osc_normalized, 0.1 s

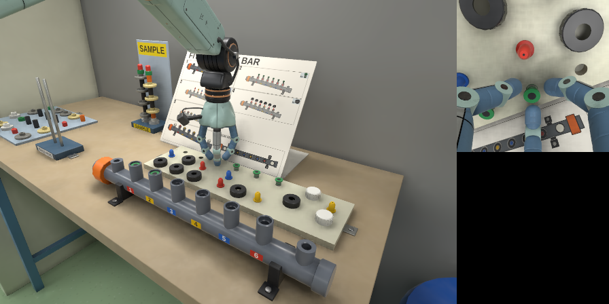R 623 104 34, -1 0 -100, 82 58 -1, 27, tips 0 -22 147, 19 11 146, -19 11 147. Base. Camera 118 -289 353, 73 52 -43, 58 -81 1

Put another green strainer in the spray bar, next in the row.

[0.000, 0.000, 0.000, 0.000, 0.000, 0.000, 0.64, 0.000, 0.011, -0.001, -0.013, -0.007, 0.000, 0.010, -0.005, 0.004, 0.000, 0.000, 0.000]
